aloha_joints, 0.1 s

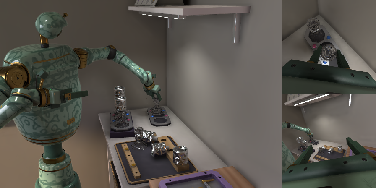R joints 9 55 16 124 -76 67 -66, 393 -239 459, 39 92 -8, 92 -38 12, 110. L joints 79 91 -108 94 67 -69 -62, 335 680 146, 14 54 -83, 97 -26 -1, 47. Torso joints 449. Base. Camera 1095 -1107 784, -42 86 -30, 90 43 -3
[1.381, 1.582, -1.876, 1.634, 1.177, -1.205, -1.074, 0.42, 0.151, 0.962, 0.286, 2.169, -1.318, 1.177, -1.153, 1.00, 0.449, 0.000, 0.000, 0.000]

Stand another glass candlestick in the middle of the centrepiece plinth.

[1.358, 1.548, -1.886, 1.543, 1.172, -1.128, -1.124, 0.33, 0.149, 0.961, 0.288, 2.169, -1.317, 1.178, -1.155, 1.00, 0.449, 0.000, 0.000, 0.000]
